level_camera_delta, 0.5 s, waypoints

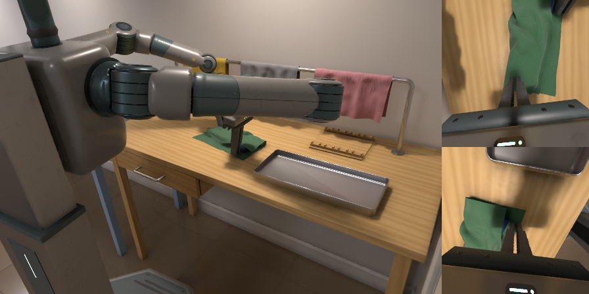R 8 599 1058, -14 98 10, -59 0 -81, 7. L -42 582 1282, 14 98 -11, -60 0 -80, 8. Base. Camera 1419, -4 48 88, 100 8 0

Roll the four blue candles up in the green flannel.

R520500520500500500501 L500500500500500500501
